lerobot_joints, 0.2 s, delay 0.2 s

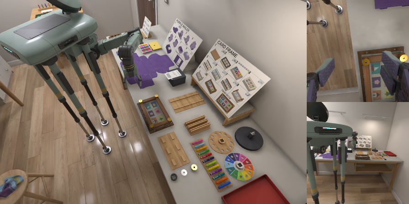R joints 49 106 73 99 -109 -103 -22, 130 -469 174, 1 0 -100, 76 -65 1, 79. Torso joints 618. Base. Camera -413 -1039 920, 51 38 -77, 56 -83 -4
{"j1.pos": 49.3, "j2.pos": 106.1, "j3.pos": 73.1, "j4.pos": 99.4, "j5.pos": -108.7, "j6.pos": -103.5, "j7.pos": -22.5, "grip.pos": 66, "t1.pos": 617.8, "forward.pos": 0.0, "left.pos": 0.0, "turn_left.pos": 0.0}

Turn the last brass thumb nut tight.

{"j1.pos": 48.2, "j2.pos": 106.9, "j3.pos": 71.1, "j4.pos": 100.6, "j5.pos": -110.5, "j6.pos": -104.8, "j7.pos": -23.4, "grip.pos": 67, "t1.pos": 617.8, "forward.pos": -0.1, "left.pos": 0.0, "turn_left.pos": 0.0}
